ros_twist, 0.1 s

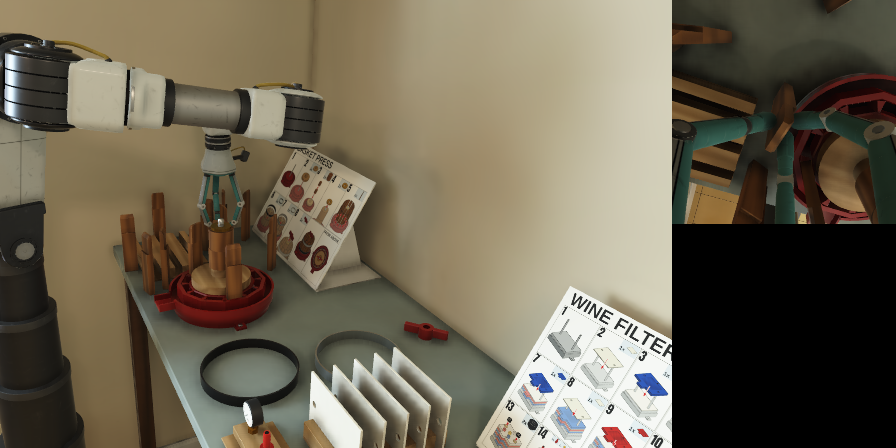R 464 -13 131, -1 0 -100, -48 -88 0, 11, tips 0 -14 200, 11 6 200, -6 5 200. Base. Camera -320 -1073 674, 70 61 -37, 67 -74 6

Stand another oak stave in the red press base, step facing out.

twist: {linear: {x: 0.000, y: 0.000, z: 0.000}, angular: {x: 0.00, y: 0.00, z: 0.00}}
gripper: {position: 0.000}
thumb: {thumb_x: 0.000, thumb_y: 0.056, thumb_z: -0.017}
index: {index_x: -0.066, index_y: -0.033, index_z: -0.024}
middle: {middle_x: 0.050, middle_y: -0.034, middle_z: -0.021}
cmd_vel: {linear: {x: 0.000, y: 0.000}, angular: {z: 0.00}}
